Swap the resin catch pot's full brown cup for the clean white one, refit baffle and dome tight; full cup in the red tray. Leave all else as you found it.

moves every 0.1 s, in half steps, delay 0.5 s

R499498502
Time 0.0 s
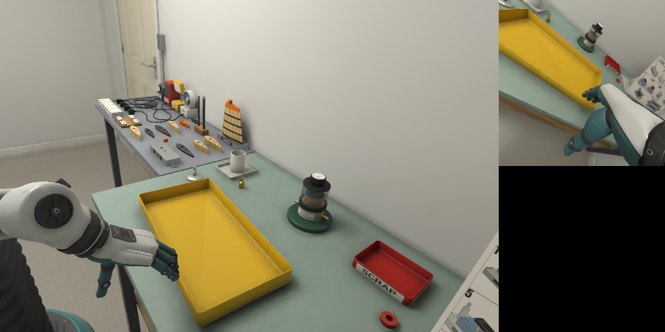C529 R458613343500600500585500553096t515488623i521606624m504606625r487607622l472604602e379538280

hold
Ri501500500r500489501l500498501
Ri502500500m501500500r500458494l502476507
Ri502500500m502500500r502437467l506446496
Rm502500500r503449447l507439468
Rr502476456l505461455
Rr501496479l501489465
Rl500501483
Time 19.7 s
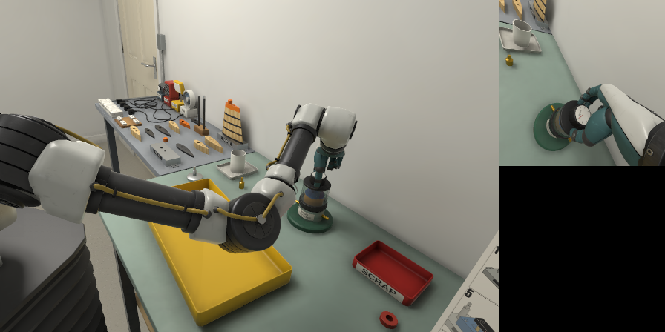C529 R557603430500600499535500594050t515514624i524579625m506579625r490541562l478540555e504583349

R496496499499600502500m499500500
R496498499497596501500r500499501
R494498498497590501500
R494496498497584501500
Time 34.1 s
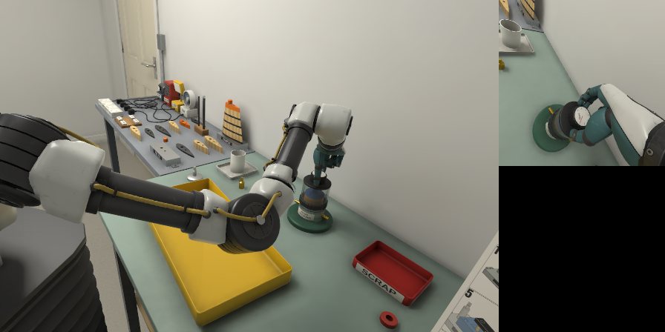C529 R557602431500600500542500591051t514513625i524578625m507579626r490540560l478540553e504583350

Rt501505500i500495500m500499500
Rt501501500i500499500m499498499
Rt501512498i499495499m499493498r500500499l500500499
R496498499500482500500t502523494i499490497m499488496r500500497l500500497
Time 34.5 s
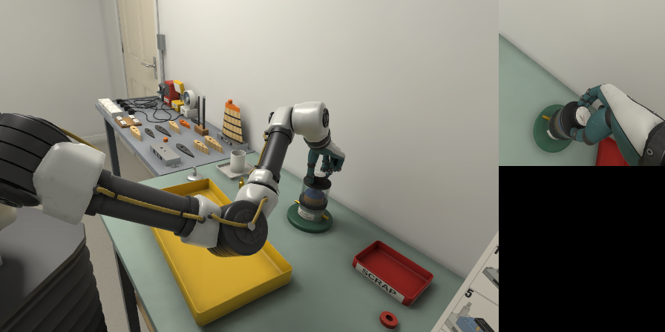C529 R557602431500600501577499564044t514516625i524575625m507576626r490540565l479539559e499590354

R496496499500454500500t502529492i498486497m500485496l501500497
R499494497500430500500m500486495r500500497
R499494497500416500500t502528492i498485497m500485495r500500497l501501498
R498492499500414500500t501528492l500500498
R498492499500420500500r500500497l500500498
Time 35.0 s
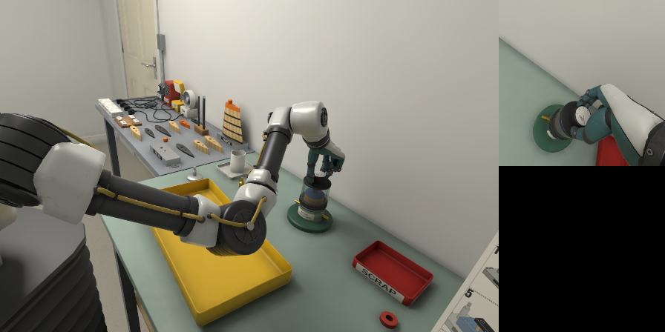C529 R557602431500600500578500562040t515519625i524573625m506574625r490540566l479539559e499590355

R498490499503436499500r500500497l500500498
R496492499503464499500
Rr500501498l500501498
hold
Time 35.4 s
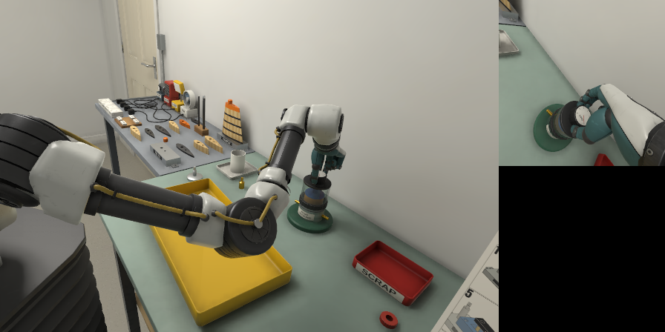C529 R557602431500600500544501590037t516520624i524572625m506573625r490540562l479539556e503584350

hold
R496476499500502500500r499501499l500501499
R496456499500504500500
R496430499500508500500
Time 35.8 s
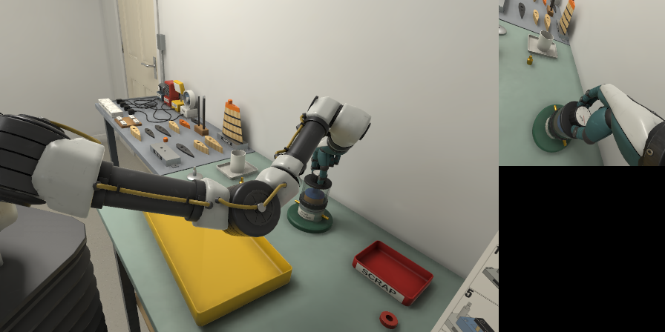C529 R557601431500600500500500600037t515520624i523571625m506573625r490540559l479540553e504579356

R492418497500510500500r500501499l500501499
R475426500501514498500
R453450503501518498500
R426480506500524500500
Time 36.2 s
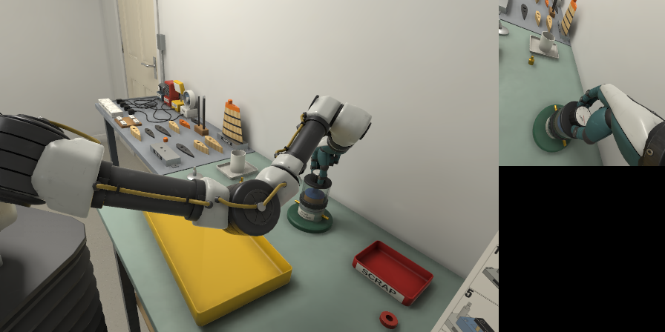C529 R557600431500600500500500600037t515520624i523571625m506573625r490541557l479541552e504578356

R406504509499528502500
R396526512499528502500
R401538512500528500500
R411560511500526500500
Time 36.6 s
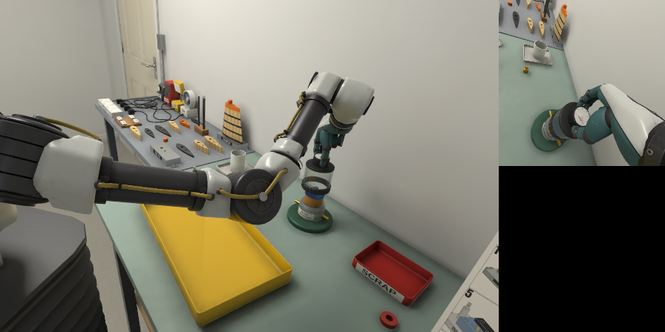C529 R556586431500600500508500600037t514520624i524571625m506573625r490542556l478542551e504575359

R427576508501524503500
R449590508501518503500
R467594503500514500500
R482580502500508500500
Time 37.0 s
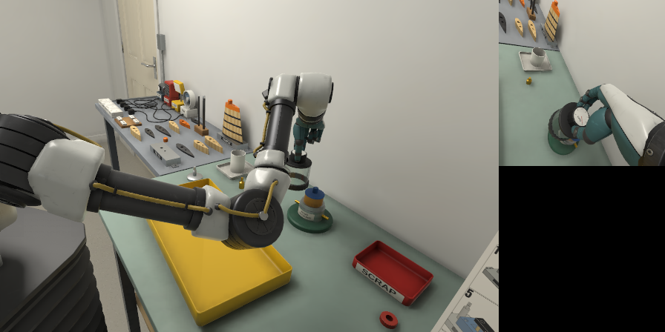C529 R538586433500600500526500596037t514520624i524571625m506572625r490542556l478542551e505581348

R490558499500504500500
R496536499
R498520499
Rm500487496r500501500
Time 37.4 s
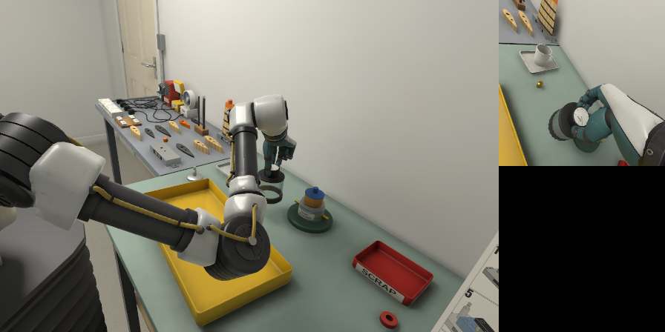C529 R523602435500600500542500591037t514520624i524571625m506572625r490542556l478542551e499594344

R498514499
hold
hold
Rt501515497i499493498m500493498
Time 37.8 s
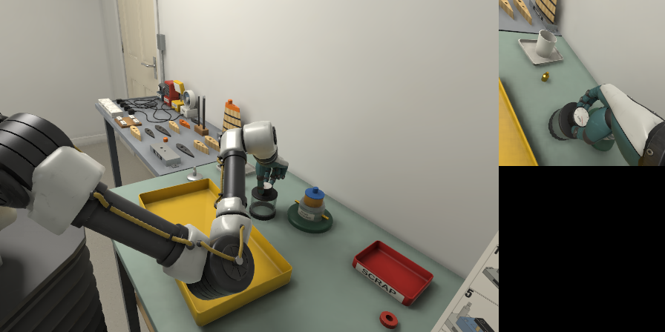C529 R521616435500600501546499589037t514520624i524571625m506572625r490542556l478542551e494601342

R498512499t500499500i500499500m500499500
Rt500498500i500502500m500502500
R498508499t500496500i500504500m500504500
R498484499t501496500i500506500m500505500r500499502l500499501
R498462499t501497500r500500504l501497503
R501444498t501499500r500499503l500499504
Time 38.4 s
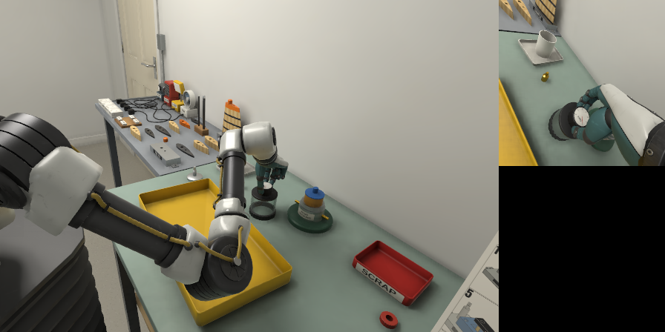C529 R521616435501600501546499589037t514520624i524571625m506572625r490543556l478542551e494602342

R510438497t501508500i500494500m500494500r500498508l501498508
R539452492t501504500i500499500m500499500
R569470490t501512498i499495499m500495499r500499503l501499503
R591486487t500504500i500495500m500496500r500500502l500500501
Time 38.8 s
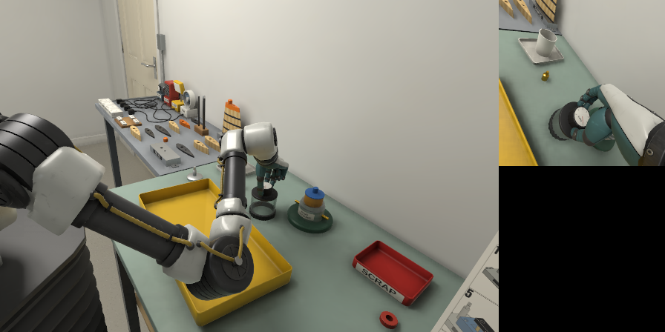C529 R521615435500600500546500589047t514515624i524576625m506577625r490542557l478541551e494602342

R602494487i500496500
R600498486t500501501i500497501m500497501
R594496486t500503500i500496500m500496500
R572496489t500502500i500499500m500499500
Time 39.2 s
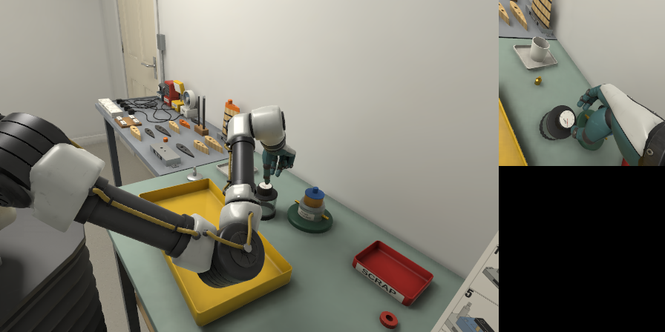C529 R527606434500600500546500589041t515519624i524575625m506575625r490540565l479539559e498595343

R547496493t501513497i500493498m500494498r500500498l501501498
R521496495t500501500i500499500m500498500r499500500l501500500
R505496498t500506499i500496500m500497500r500500499l500500499
Rt499495501i500503501m500502501r500500501l500500501
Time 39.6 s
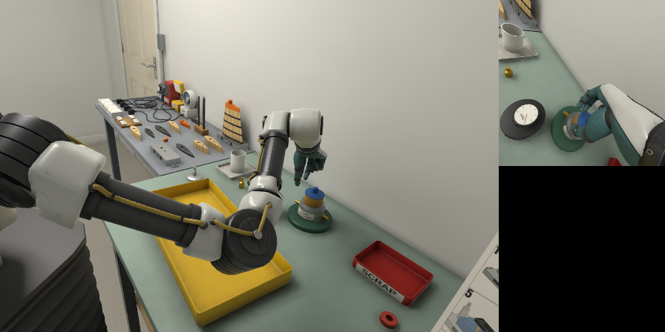C529 R548605432499600500546500589031t515524624i523570626m506570625r490540566l478539560e502588344

Ri500501501m500501501
R496498499i500502500
R497508497t500498501
R498520495
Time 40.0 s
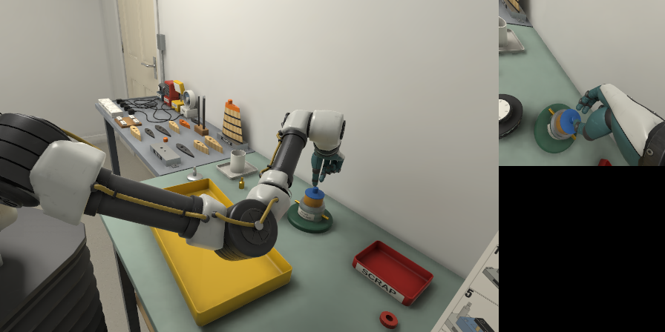C529 R557605431500600500546500589020t516531623i524566625m506566624r490540565l479539559e503585348

R498526495
R497522497t500506500i500496500m500494500
R496514499
R496504499t500506500i500496500m500494500
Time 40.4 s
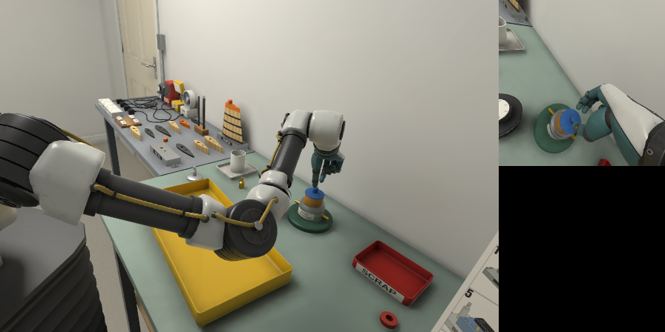C529 R557605431500600500546500589025t515527624i524567625m506567626r490540566l479539559e503586349

Rt500505500i500496500m500494500
Rt500505500i500496500m500494500
Rt500500499i500496500m500494499
Rt500500499i500495500m500500499
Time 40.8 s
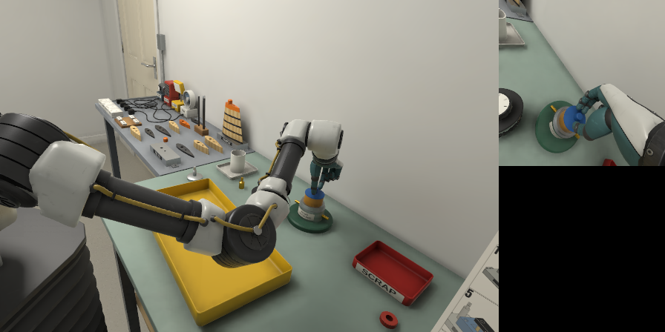C529 R557611431500600500546500589020t515529625i524565625m506564626r490540566l479539559e502587347

R498498499i500495500
R498494499i500495500
R496480499t500502500i500499500m500498500
R496464501t501507499i499498499m500496499r500500499l500500499
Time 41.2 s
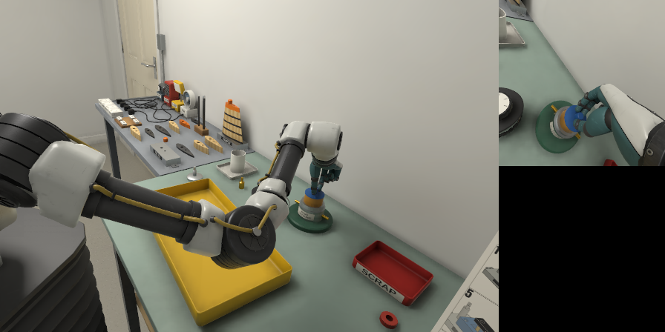C529 R557612431500600500546500589011t515533625i524560625m506559626r490540566l479539559e502588346

R487452512t501508498r500500497l500500497
R477452528t501508497i499497498m500496498
R463472551t501508497r500500497l501501497
R451498568r500500497l501501498
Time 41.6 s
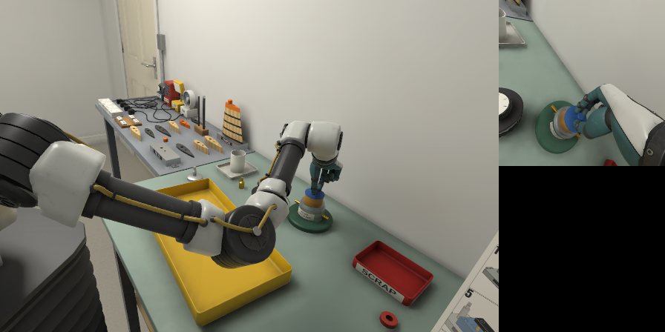C529 R557611431500600500546500589011t515532624i524556626m506559625r490540566l479539559e502588347

R445522578l501501498
R445534578i499496499r500500497l500500498
R450550571t500508498l500500498
R457564557m499496498r500501497l500500498
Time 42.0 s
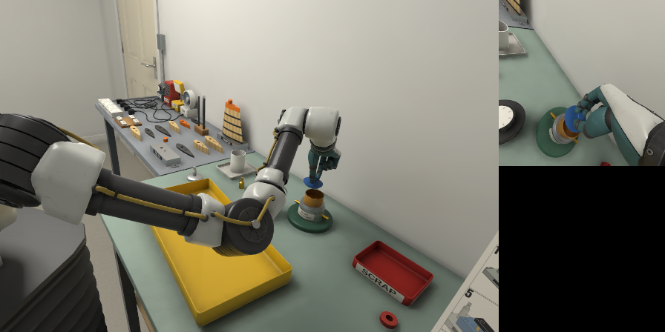C529 R555603435500600500546500589009t515533624i523556625m507558625r490540563l478539557e501587352

R466580543l500501498
R477586528t500509498r500501498l500501498
R489572513r500501498
R494552504m500495498l500501499
